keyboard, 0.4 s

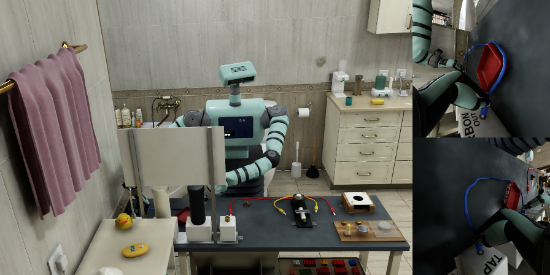R -374 1039 1431, -28 82 -51, 87 44 22, 0, tips 12 32 105, 14 47 106, 5 37 56. L -104 1044 1416, -18 84 -51, 94 0 -33, 0, tips 13 -30 106, 14 -45 106, 6 -37 55. Base. Camera 1089, -2 41 91, 100 5 0

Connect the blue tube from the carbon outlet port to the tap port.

R> d2 f1 s1 L> a2 s1 thumb 0 1 1 index 0 0 1
